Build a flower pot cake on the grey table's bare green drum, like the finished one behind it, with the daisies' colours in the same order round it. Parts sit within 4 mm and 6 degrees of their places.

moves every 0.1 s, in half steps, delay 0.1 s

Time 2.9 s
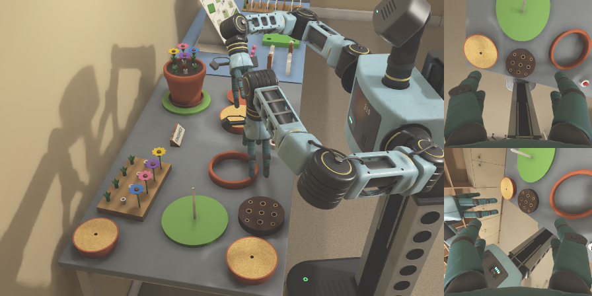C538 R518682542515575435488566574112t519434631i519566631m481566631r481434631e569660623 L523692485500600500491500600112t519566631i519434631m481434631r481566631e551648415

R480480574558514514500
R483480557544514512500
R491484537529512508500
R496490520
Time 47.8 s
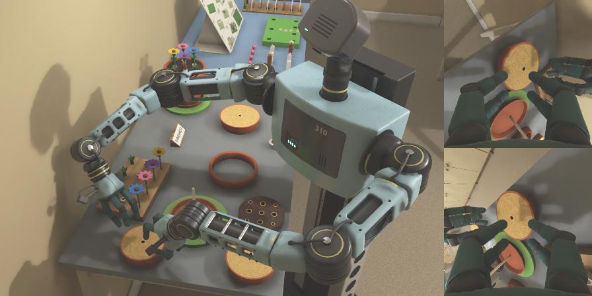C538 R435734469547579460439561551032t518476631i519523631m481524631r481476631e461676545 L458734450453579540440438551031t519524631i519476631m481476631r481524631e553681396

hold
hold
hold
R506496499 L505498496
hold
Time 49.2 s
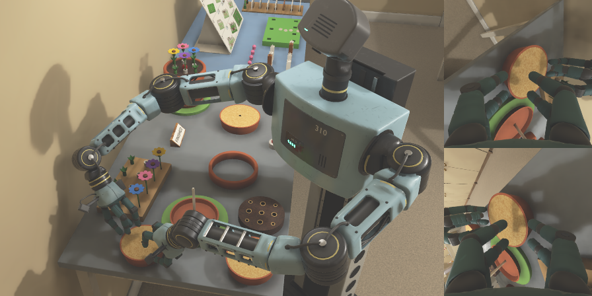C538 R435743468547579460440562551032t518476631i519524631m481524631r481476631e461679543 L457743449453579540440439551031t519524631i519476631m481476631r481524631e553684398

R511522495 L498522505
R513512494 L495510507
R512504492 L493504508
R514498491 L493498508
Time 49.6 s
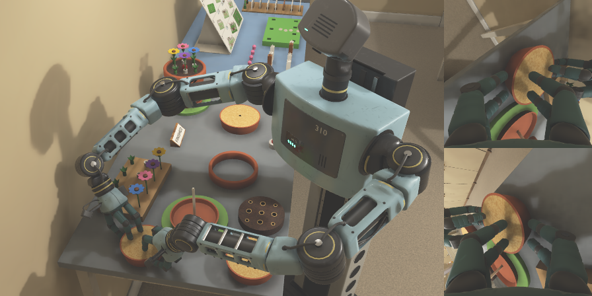C538 R436747467547579460440562551032t518476631i519524631m481524631r481476631e462681542 L456746450453579540440439551031t519524631i519476631m481476631r481524631e552687400

R510488493 L495490507
R509478496e498488501 L497478504
R507460497e494478501 L499460503
R508442498m500497500e495472509 L502440504
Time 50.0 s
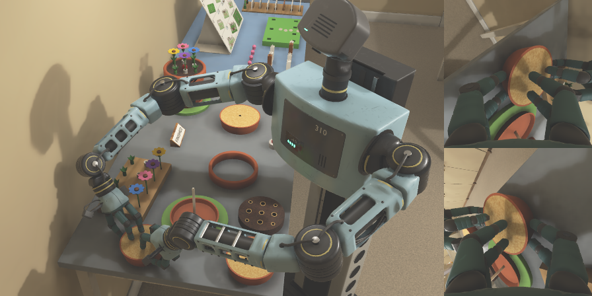C538 R437745466547579460440561551034t518476631i519526632m481526631r481476631e462681542 L455745451453579539440439551034t519524631i519474632m481474631r481524631e551686401

R512416501500502500500 L504418505501502502500m500503500
R516398506500506500500i500496499m500496499 L508398507501504502500i500503499
R527390514500508500500m500495499 L517390516500508500500i500504499
R537392522499510498500i500495499 L527390523500510500500m500505499
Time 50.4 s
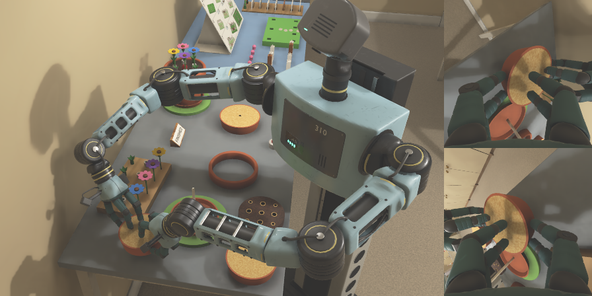C538 R438734466546579460440561552035t518476631i519527632m481527632r481476631e461675546 L455734451453579540440439552034t519524631i519474632m481473632r481524631e551681399

R550402529499510498500m500494499 L535402532500512500500i500505499
R558414537499512498500i500495499 L542416537502514499500m500506499
R565428542499512498500m500493499 L549428543503514501500i500506499m500506499
R569438547501512497500i500494499 L554438547503514501500
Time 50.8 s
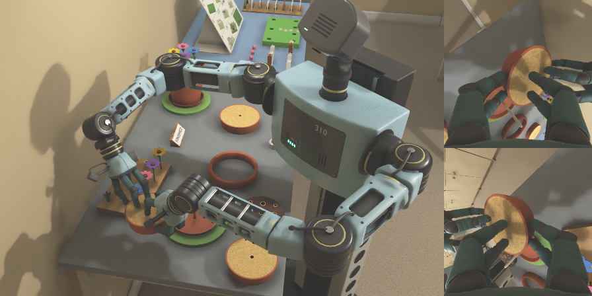C538 R445717472542579456444561556034t518476631i519526631m481527632r481476631e464669558 L461717456456579542444439556034t519524631i519474631m481474631r481524631e552673395

R574444548501512497500 L560444551501514502500m500507499
R578446551499512498500m500492498 L564446554500514500500i500507499
R584446555499512498500i500494499 L568448558502514499500m500508498e508470489
R589448559499512498500i500493499m500491498 L572448561502516499500
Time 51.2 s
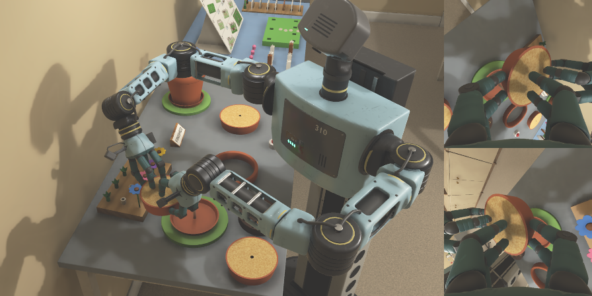C538 R456708480539580453448561560033t518476631i519525631m481526631r481476631e471666571 L470708464459579545448439560034t519524631i519474631m481474631r481524631e554669393

R593458564499512498500 L576460565503514501500i500508498m500508498
R592476562498512496500 L579476566503514501500
R578512551500510496500 L565510555503512501500m500508499
R557540535m500491499 L546538540502510499500
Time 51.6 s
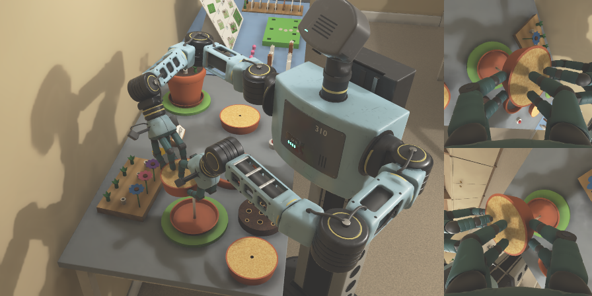C538 R470702490535579450453561564033t518476631i519525631m481525631r481476631e483664585 L482702473463579548453439564032t519524631i519475631m481475631r481524631e555664391

R533540517501504497500 L524540522i500507499
Rm500491498
Ri500493499m500491498 L505510506
R508502498
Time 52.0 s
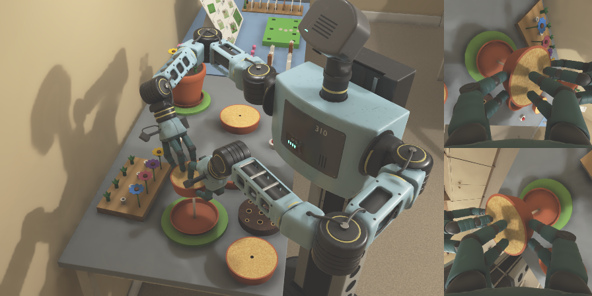C538 R474707494535579450455561565032t518476631i519524631m481524631r481476631e490663590 L486708477465579550454439565031t519524631i519476631m481476631r481524631e555667391

hold
Ri500495498
hold
R505502497 L502500504m500505499
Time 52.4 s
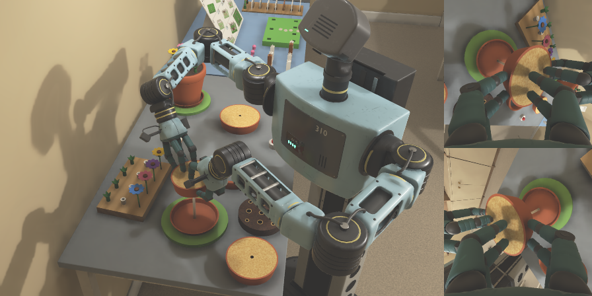C538 R475708494535579450455561565030t518476631i519522631m481523631r481476631e490663590 L487708477465579550454439565031t519524631i519477631m481477631r481524631e555667391

R505508497i500497499 L499506503
R504514498 L499514503
R504520498i500498500m500494499 L500520504i500505499
R504522498 L502522504i500504500m500504499
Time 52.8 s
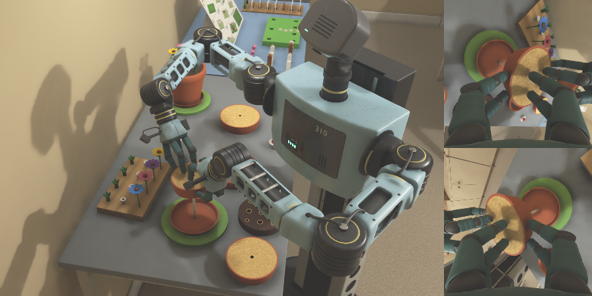C538 R474709494535579450455561565030t518476631i519522630m481523631r481476631e490663590 L486709477465579550454439565030t519524631i519477631m481477631r481524631e555667391

R505522497i500498500 L502522504
R505528497i500498500m500494499 L501526502
R505542497m500495499 L501542502i500504499
R505558497i500498500 L503558501m500503499
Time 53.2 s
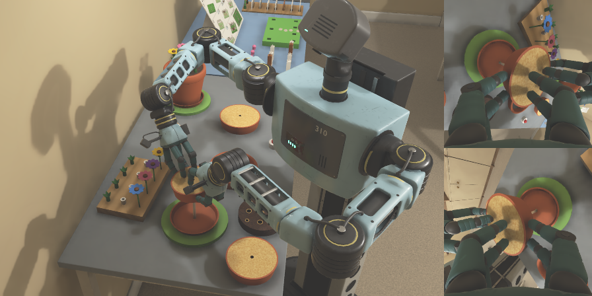C538 R474714494535579450455561565031t518476631i519523631m481523631r481476631e490663590 L486714477465579550454439565031t519524631i519477631m481477631r481524631e555669391

R504568498 L503570501i500504499
R504574498 L503572501501500502500
R504574498m500495499 L504574503
R505576497 L504574503i500503499
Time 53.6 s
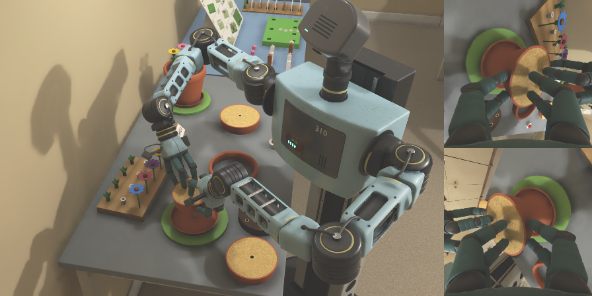C538 R474725494535579450455561565032t518476631i519524631m481523631r481476631e488664589 L486725477465579550455439565031t519524631i519477631m481477631r481524631e556675392

R506576499m500496499 L503574501
R504570500 L503570501i500503499m500502500
R504554498 L503554501
R504536498 L504538503i500502499
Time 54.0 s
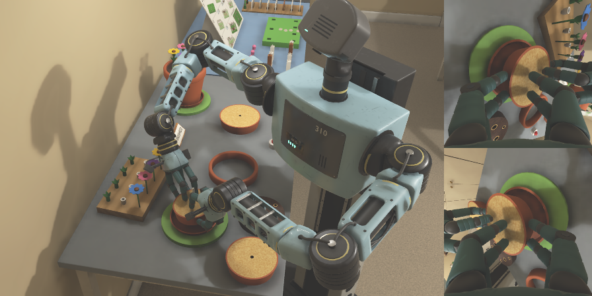C538 R474737494535579450455561565032t518476631i519524631m481523631r481476631e485665587 L486737477465579550455439565031t519524631i519477631m481477631r481524631e556681393

R504524498 L502524504
R504518498i500498500m500496499 L504518503
Ri500498499
Rm500496499 Lm500502499
